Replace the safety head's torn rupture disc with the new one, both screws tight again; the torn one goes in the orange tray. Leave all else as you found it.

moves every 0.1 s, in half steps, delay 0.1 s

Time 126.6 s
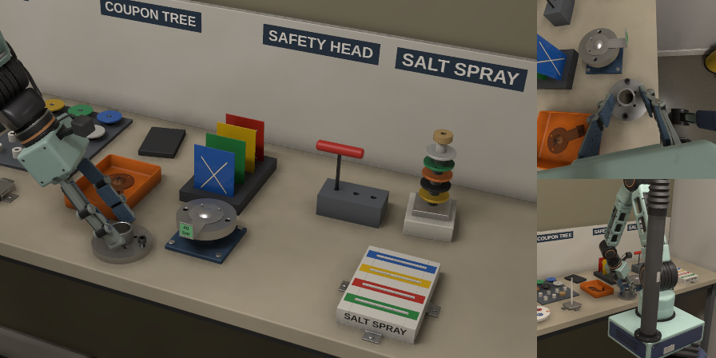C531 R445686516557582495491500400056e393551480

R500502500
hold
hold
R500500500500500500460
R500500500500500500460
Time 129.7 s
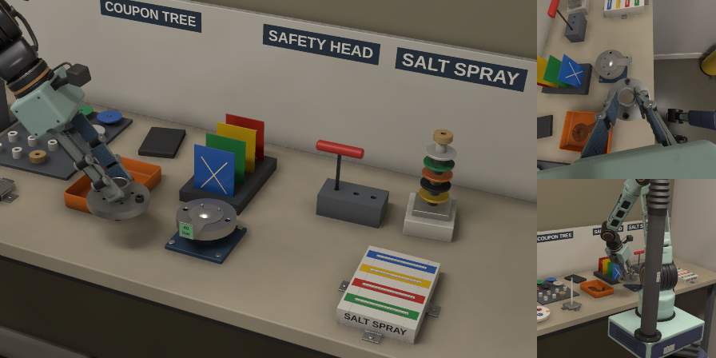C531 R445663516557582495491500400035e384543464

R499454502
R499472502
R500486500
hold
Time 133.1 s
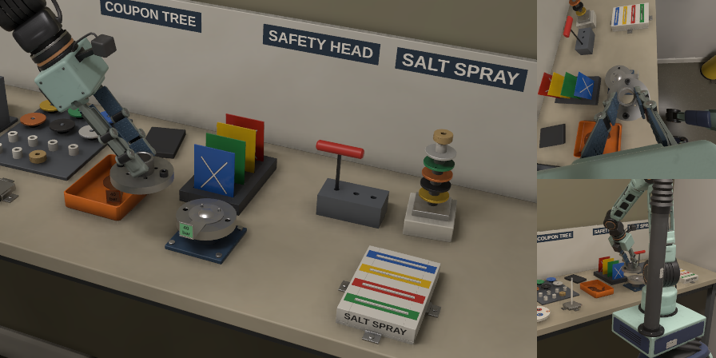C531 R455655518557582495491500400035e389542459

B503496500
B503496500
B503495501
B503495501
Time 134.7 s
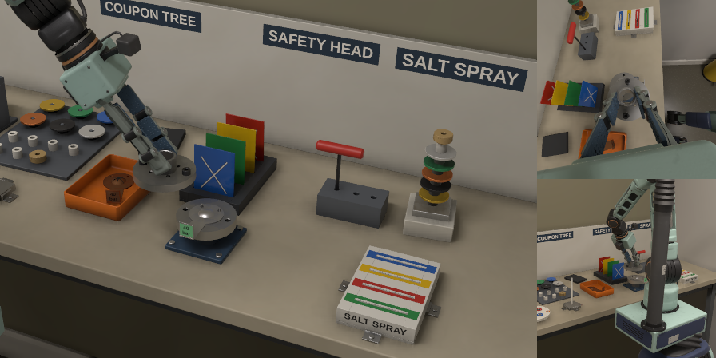C531 R463655519557582495491500400035e397542461

B501498500
hold
B501498500
hold
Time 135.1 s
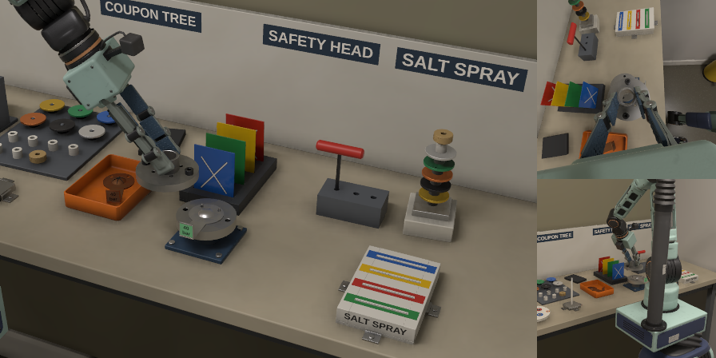C531 R464655519557582495491500400035e398542461

hold
hold
B501499500
B501498500
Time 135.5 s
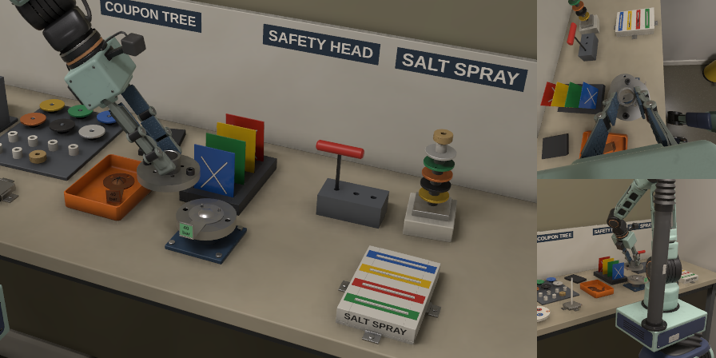C531 R464655519557582495491500400035e398542461

B502496500
B503495500
B504495500
hold
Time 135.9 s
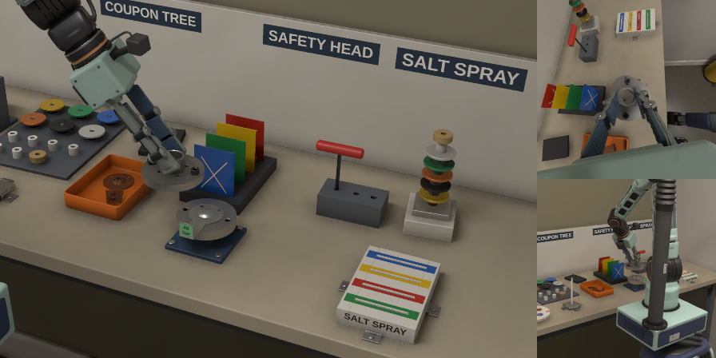C531 R467655520557582495491500400035e401542461

hold
B500500500
B500499500
hold
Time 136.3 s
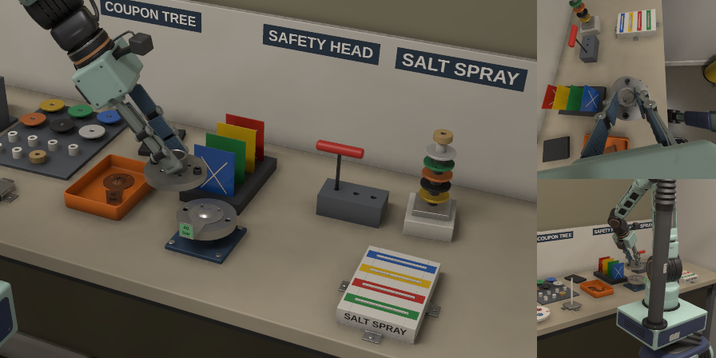C531 R467655520557582495491500400035e401542462

B501498500
hold
B502498501
B502497501
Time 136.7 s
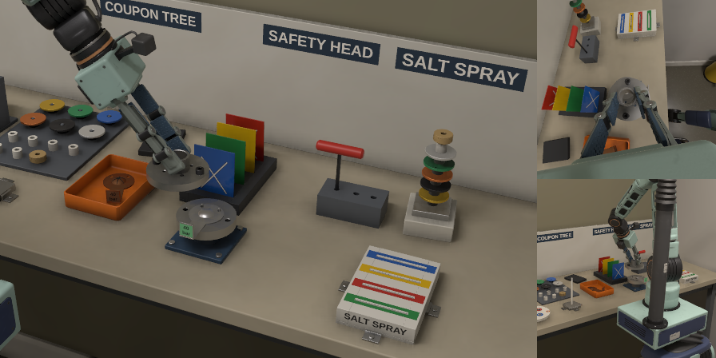C531 R468655520557582495491500400035e401542462

B502496500
B502497499
B502497500
B502496500
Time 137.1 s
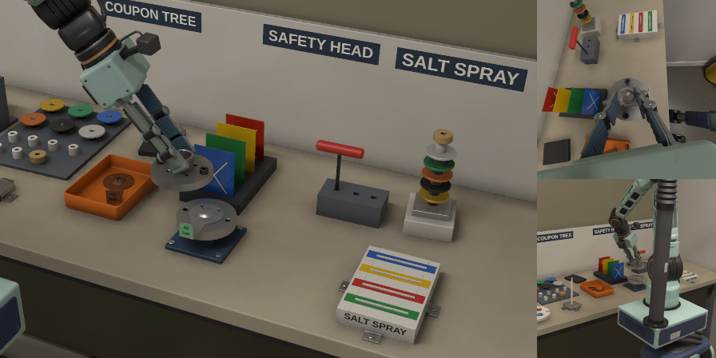C531 R469655521557582495491500400035e403542462

B503496500
B503496500
B503496500
B502496500
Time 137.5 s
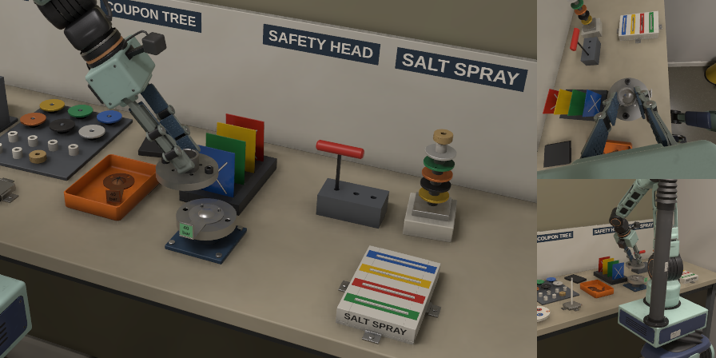C531 R471655521557582495491500400035e405542462

B503495500
B503495500
B503496500
B503496500
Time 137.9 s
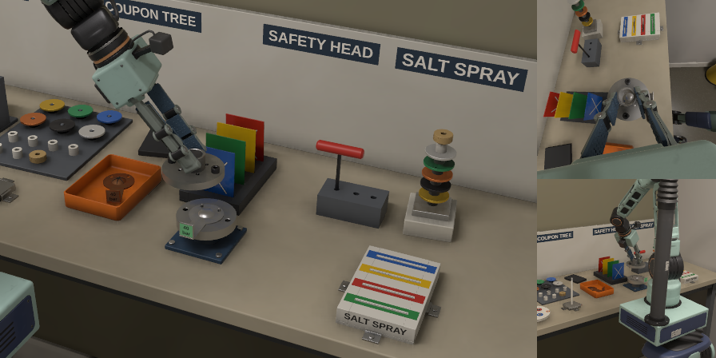C531 R474655521557582495491500400035e407542463

B503495500
B502495500
B502496500
B503496500
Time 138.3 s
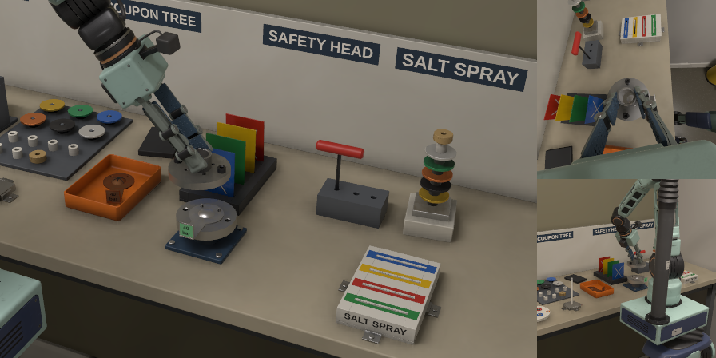C531 R476655522557582495491500400035e410542463

B503496500
B502496501
B502497501
B502497500
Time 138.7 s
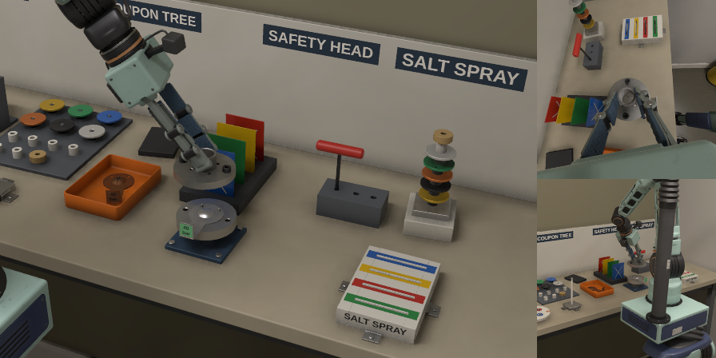C531 R478655522557582495491500400035e412542464

B502497499
B502497500
B502498500
B501498500
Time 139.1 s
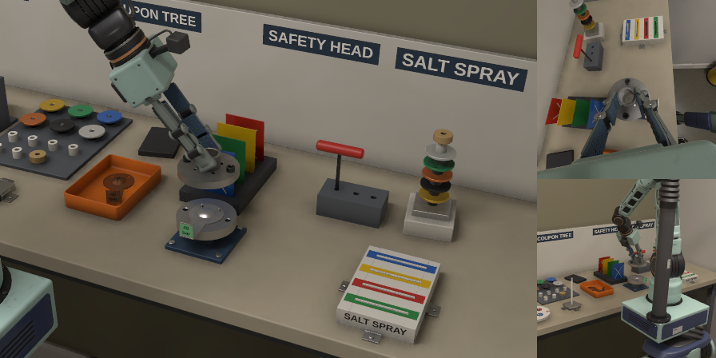C531 R479655523557582495491500400035e413542464

B501498500
hold
hold
B500499500
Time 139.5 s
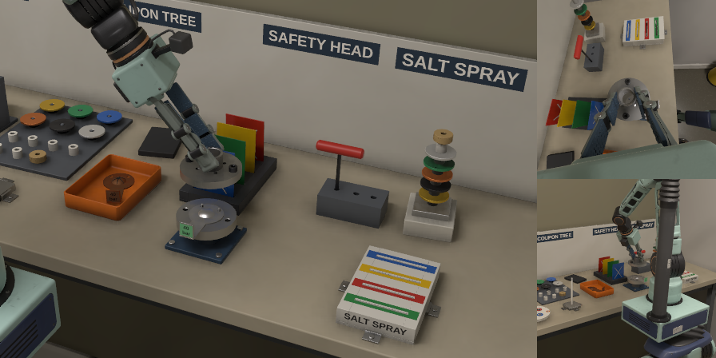C531 R480655523557582495491500400035e414542464

hold
hold
hold
hold
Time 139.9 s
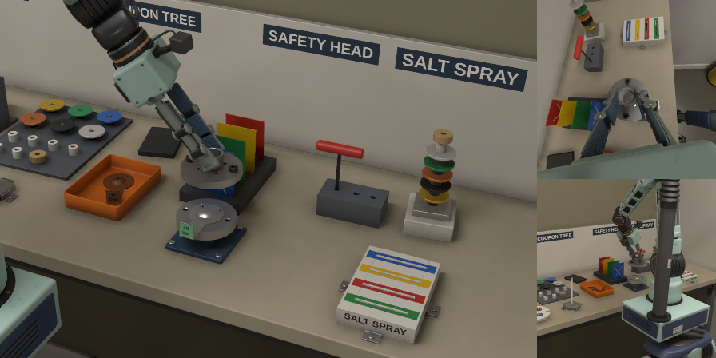C531 R480655523557582495491500400035e414542464

hold
R491502499
R483508501
R467520504
R455528505
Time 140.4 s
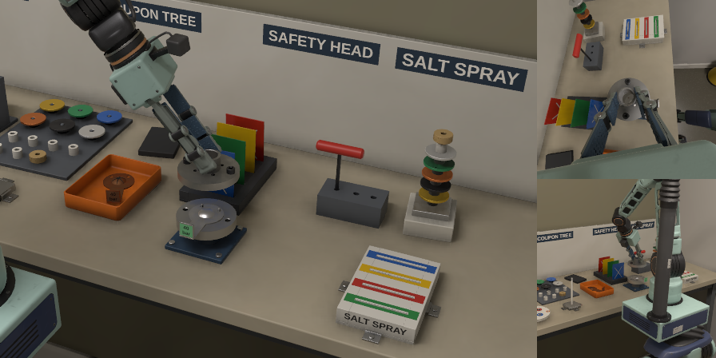C531 R478657523557582495491500400035e414542465

R449532504500502500500
R451532503
R464524501
R477512503
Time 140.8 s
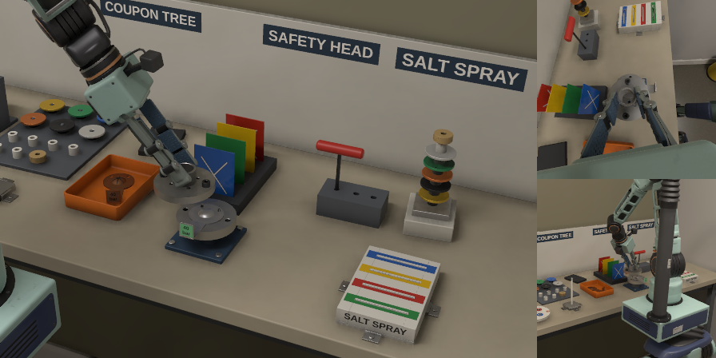C531 R468665524557582494490500401035e415543470

R488504500
hold
hold
hold
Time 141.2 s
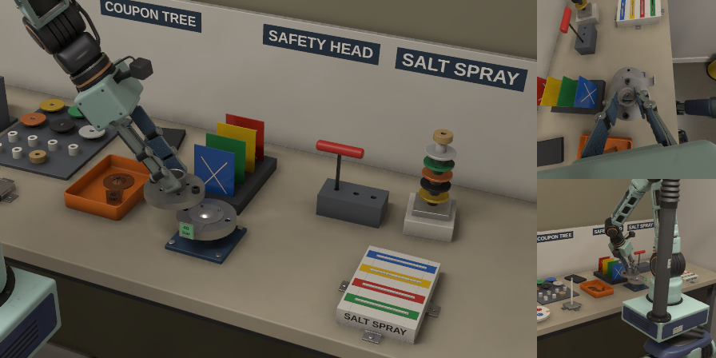C531 R466666524557582494490500401035e415543471

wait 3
R504496498
R511496497
R519498495
R527500493
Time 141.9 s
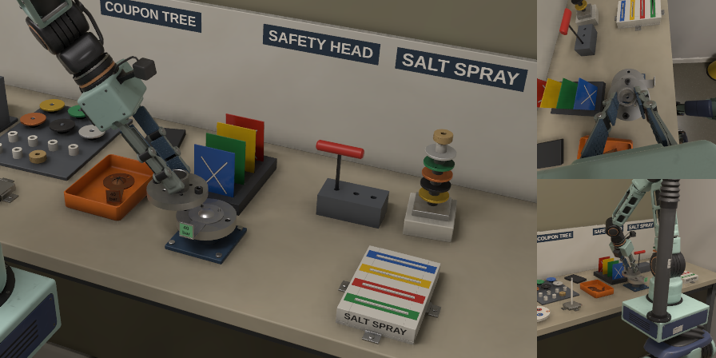C531 R468666524557582494490500401035e416543471

R536500491
R538500491
R533504492
R525506494
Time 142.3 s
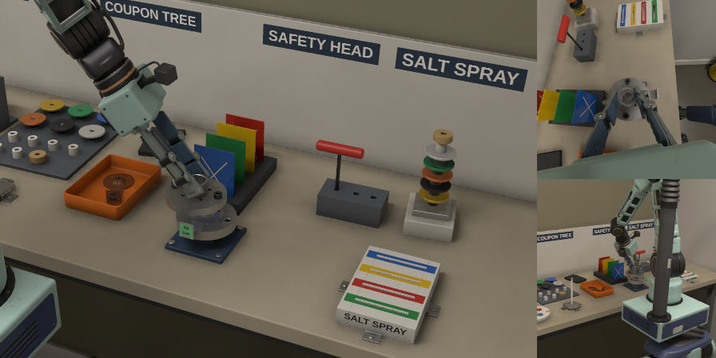C531 R475667522557582494490500401035e418543471

R514510497
R505510499
R500508500
hold
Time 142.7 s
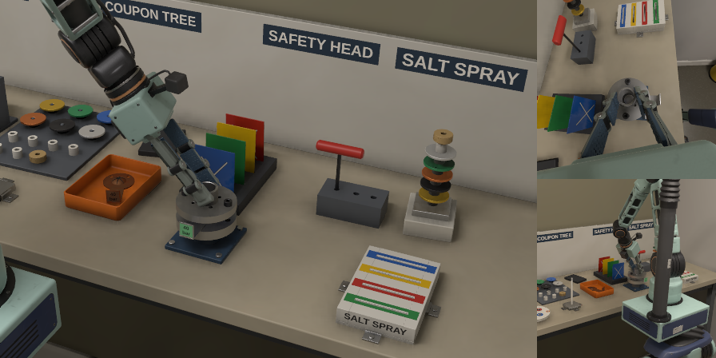C531 R478670521557582494490500401035e420544474

R498500499
hold
hold
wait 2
R498502499
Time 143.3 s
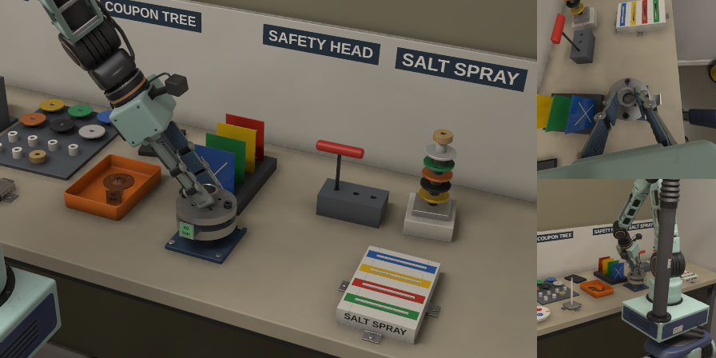C531 R478671521557582494490500401035e420544474

R498506499
R500506500
R500504500
R498502499
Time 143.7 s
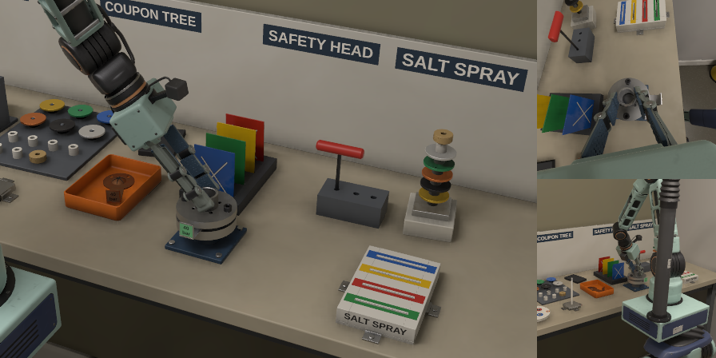C531 R478672521557582494490500401035e421545475

R498502499
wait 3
R500498500
hold
hold
R500502500500500500521
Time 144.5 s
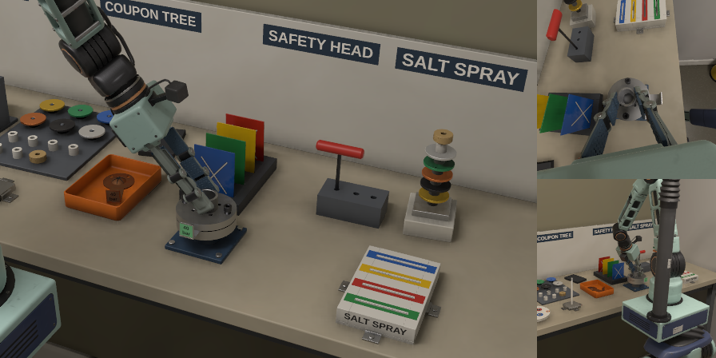C531 R478673521557582494490500401035e421545476

hold
hold
hold
hold
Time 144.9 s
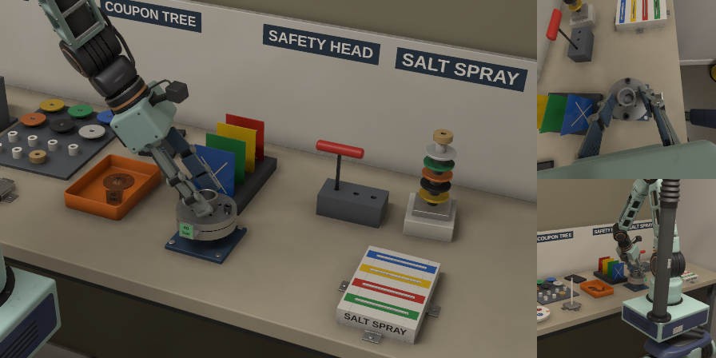C531 R478673521557582494490500401057e422545476

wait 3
R500498500500500500540
R500494500500500500540
R500486500500500500540
R500480500500500500540
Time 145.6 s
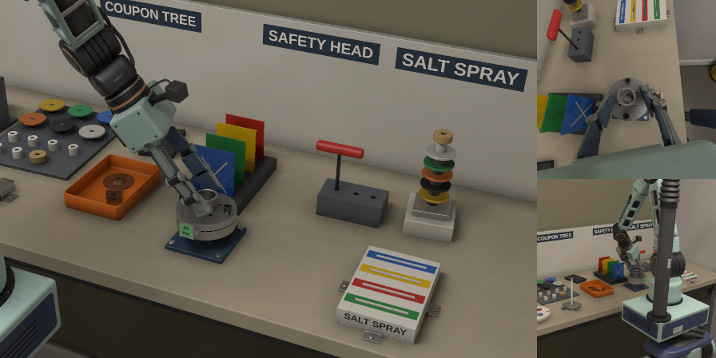C531 R478673521557582494490500401063e421545476

R500474500500500500533
R500472500
R503470502499504502500
R513468506500512504500
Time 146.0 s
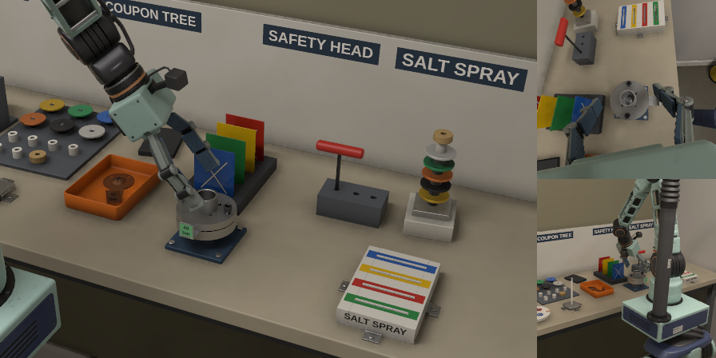C531 R478667521557582494490500401108e419543471

R529466513502528508500
R544464520503544514500
R558462528506560520500
R569462533513570522500
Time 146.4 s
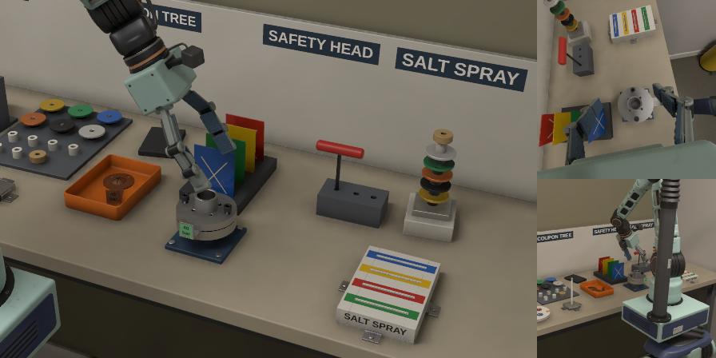C531 R484660524549586485470500405108e422544473

R575468534515576521500
R580476537519578519500
R587488541521580515500
R592494545525584513500
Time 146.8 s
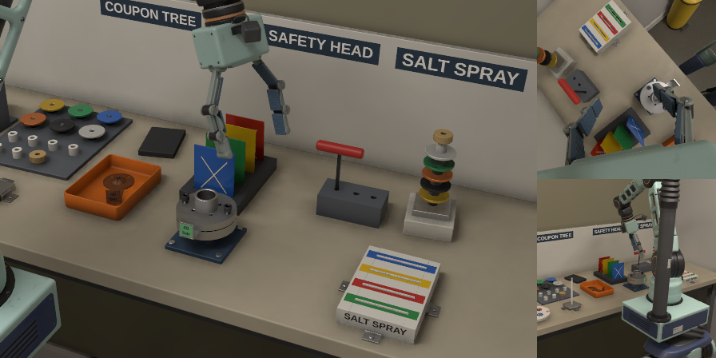C531 R500653531522594474424500435108e437553484

R596500547528584508500
R594500546529582502500
R589498542529578499500
R578500538525566497500
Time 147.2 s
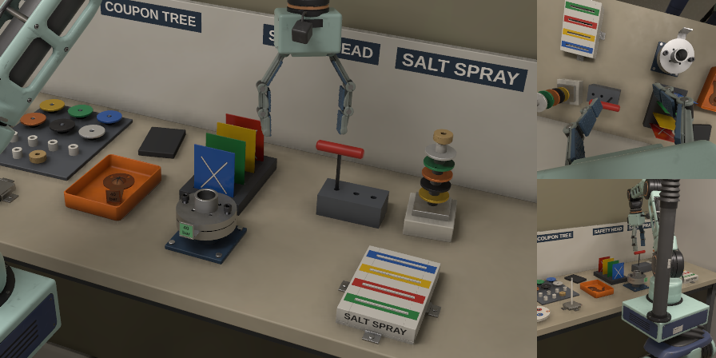C531 R520652541500599486400500494108e456568493

R556500527518548494500
R532500517510528495500
R515498509505514496500
hold
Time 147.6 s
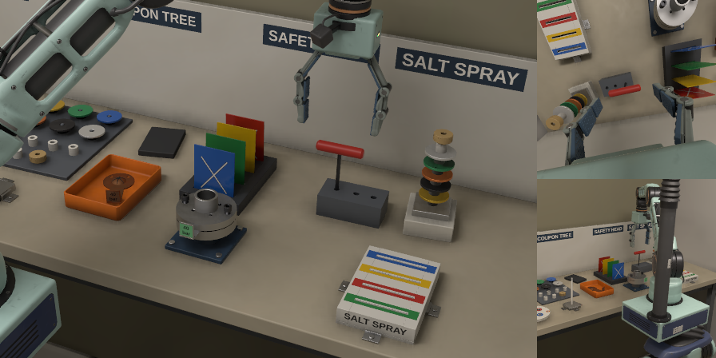C531 R532653548499600500406500533108e464576494

hold
hold
hold
R500504500503498499500
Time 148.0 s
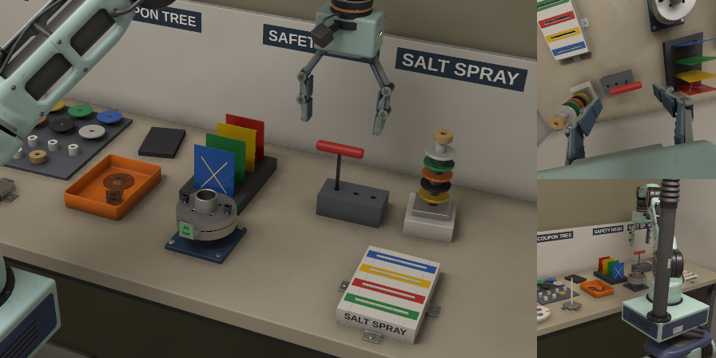C531 R533652548500600500406500533108e464576494

R499510497504498500500
R500518496504500500500
R501526498504500500500
R500534500504500500500
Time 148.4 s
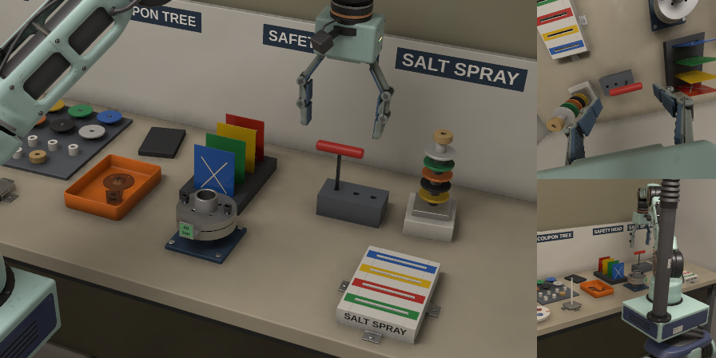C531 R533655547500600502406499533108e464574492

R501540498
R499536497
R500530500
R500520500
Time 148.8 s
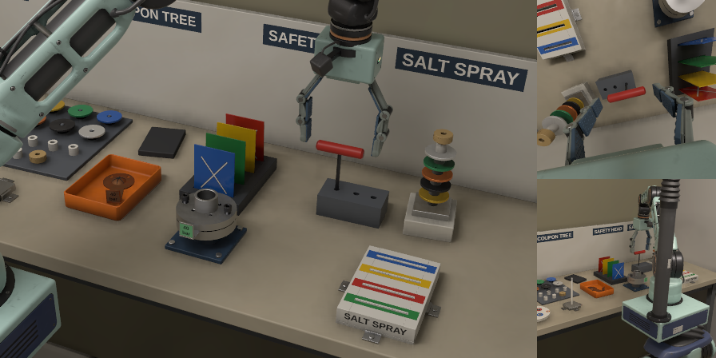C531 R533663547500600504406498533108e465575492

R500512500
R500506500
hold
hold
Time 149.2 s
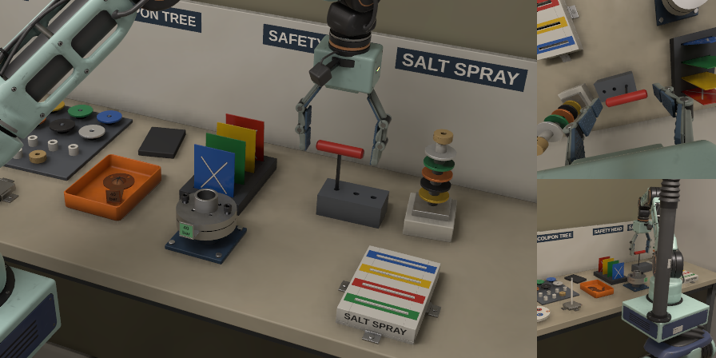C531 R533666547500600504406498533108e465576493

hold
R500500500500500500460
R500500500500500500460
R500500500500500500460
R500500500500500500460
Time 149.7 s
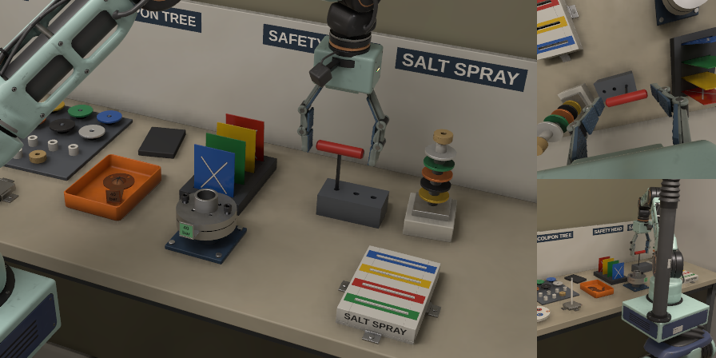C531 R533666547500600504406499533088e465576493

R500500500500500500460
R500500500500500500490
R500500500500500500490
R500500500500500500490
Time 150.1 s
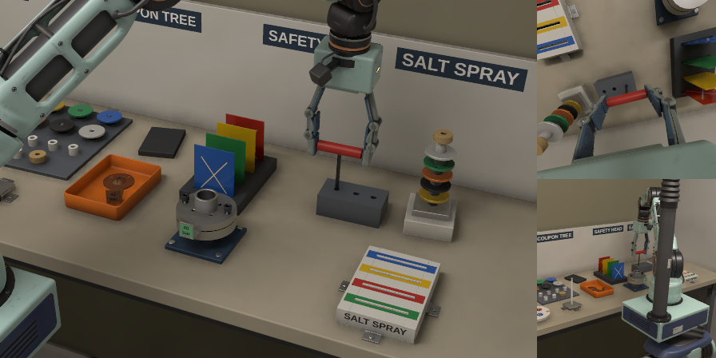C531 R533666547500600504406498533078e465576493

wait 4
R500496500
R500492500
R500484500
R498478499
R500472500
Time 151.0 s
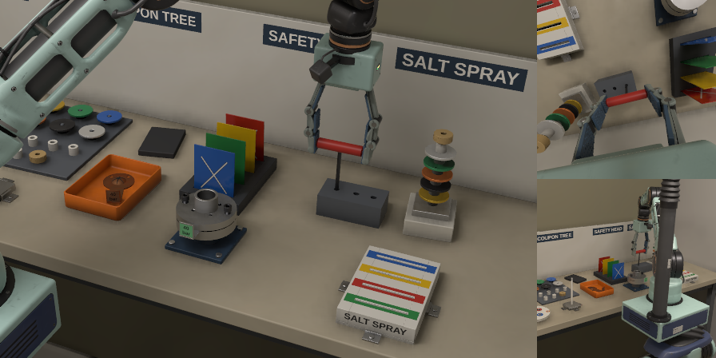C531 R533663547500600504406498533078e464575492

R500470500
R500470500
R500476500
R500484500
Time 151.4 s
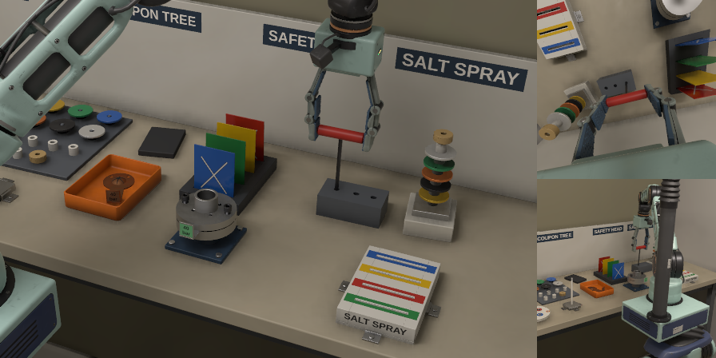C531 R533658547500600504406499533078e464574492

R500490500
hold
R500498500
hold
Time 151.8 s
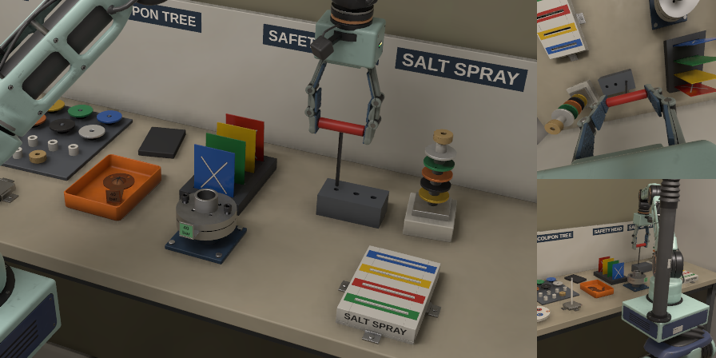C531 R533655547500600504406499533078e463573492

hold
R500496500
R500492500
R497484498500496500500
R490476494500488500500
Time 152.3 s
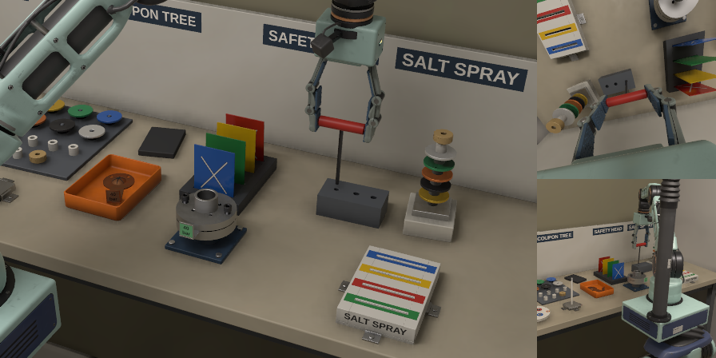C531 R532654547500600504405498532078e463573491

R474462484498472499500
R460450473498454499500
R444442461498436499500
R430444453497424501500
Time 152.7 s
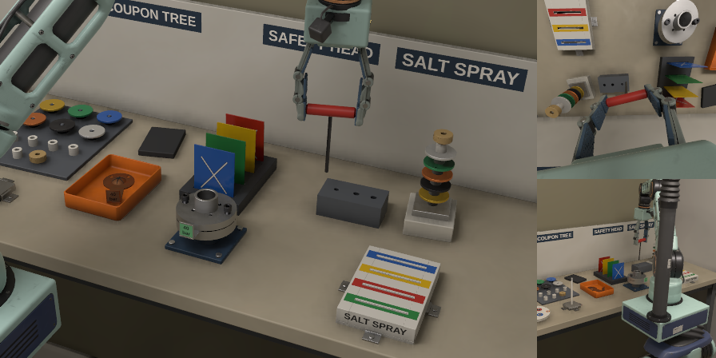C531 R524644541500600503400500499078e456563485

R420454447496416500500
R417472445496416500500
R412486441497416501500
R409496442497418501500
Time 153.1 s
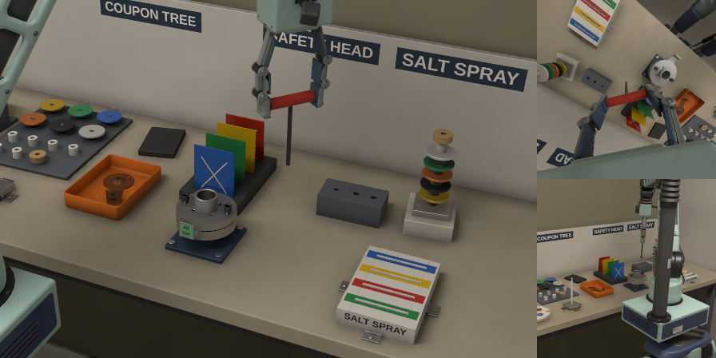C531 R508637531500600501416501445078e445553475

R416500446498426499500
R426500452498434499500
R448500466497452501500
R470500480497470501500
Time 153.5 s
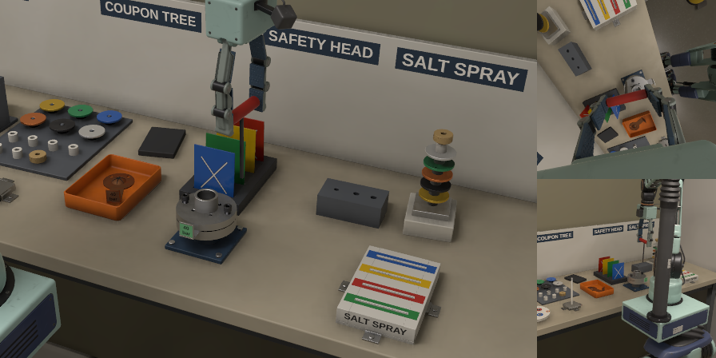C531 R491637520501600501455501411078e429544463

R489500491499488502500
hold
R498500499
R500500500500500500500
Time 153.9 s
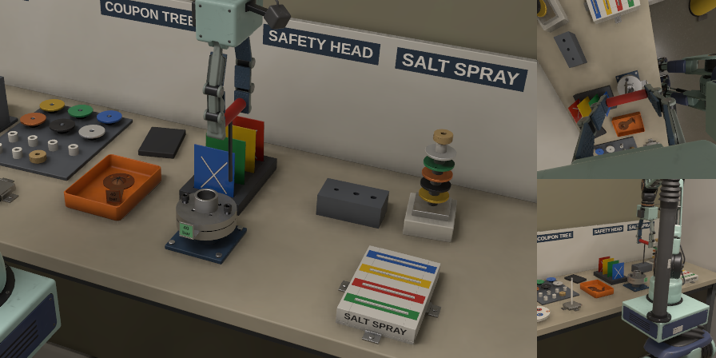C531 R488637518500600500463500407078e425543461

hold
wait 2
R499506502500498500500
R499512502500494500500
R497522501500490500500
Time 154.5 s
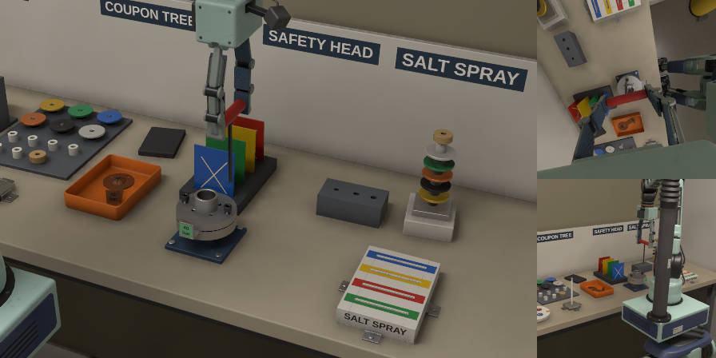C531 R488638518500600500465500406078e426543462

R498528499500490500500
R498530499500490500500
R497528501500492500500
R499522502500494500500
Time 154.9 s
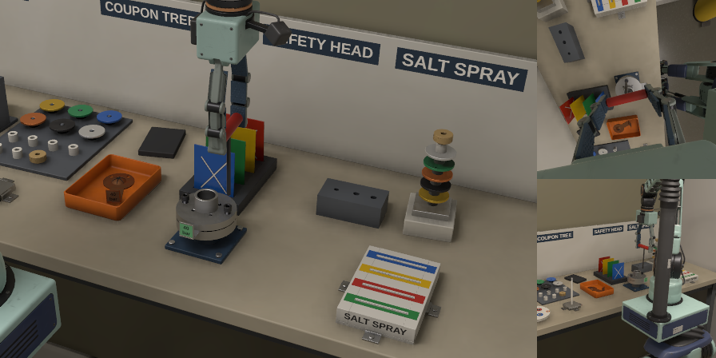C531 R488644518500600500472500404078e427543462

R500516500
R500510500
R500506500
hold
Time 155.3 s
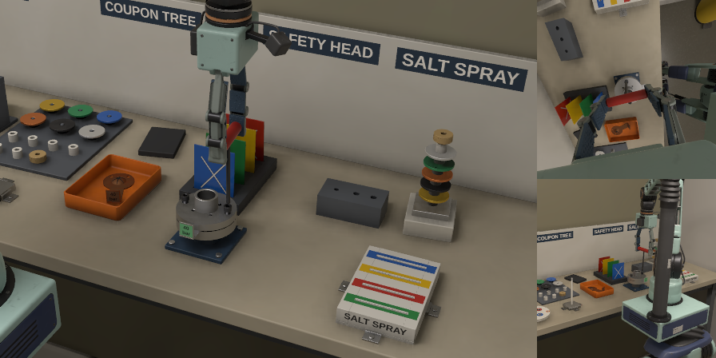C531 R488647518500600500474500404078e428544463

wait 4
R498502499
R498504499
R500504500
R501506498
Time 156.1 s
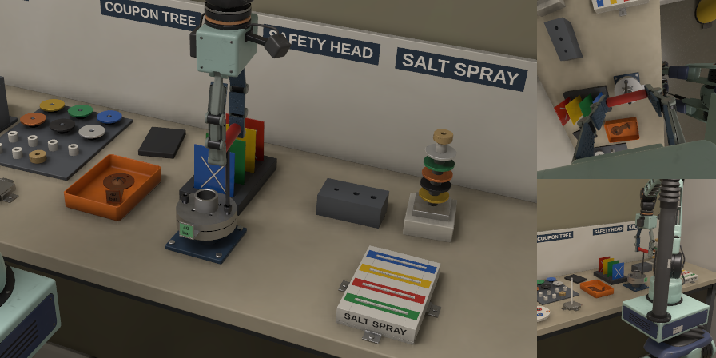C531 R488648518500600500473500404078e428544463

R501506498
R498506499
hold
R500502500
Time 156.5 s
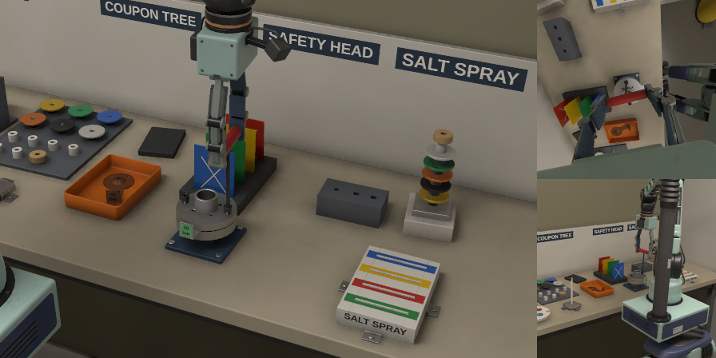C531 R488649518500600500473500404078e429544463

hold
hold
R500500500499548502500
R502500501499596502500
R502500501500612500500
